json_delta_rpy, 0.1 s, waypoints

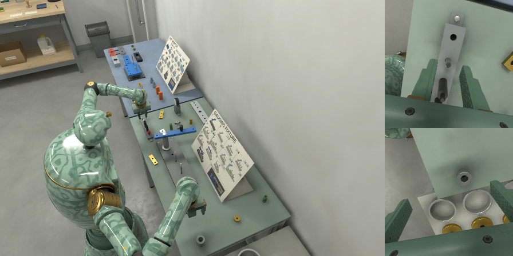R 390 -383 211, 0 -1 -100, 100 -6 0, 110. L 400 439 80, 0 19 -98, 100 0 0, 32. Base. Camera 216 -858 1252, 27 65 -71, 92 -40 -2

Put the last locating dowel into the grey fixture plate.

{"right": {"position": {"x": -0.6, "y": -0.7, "z": 0.3}, "rotation": {"roll": -0.1, "pitch": 0.0, "yaw": 0.4}}, "left": {"position": {"x": 1.1, "y": 0.1, "z": -5.7}, "rotation": {"roll": 0.2, "pitch": -0.1, "yaw": 0.0}}, "base": {"forward": -0.1, "left": 0.3, "turn_left": 0.0}}
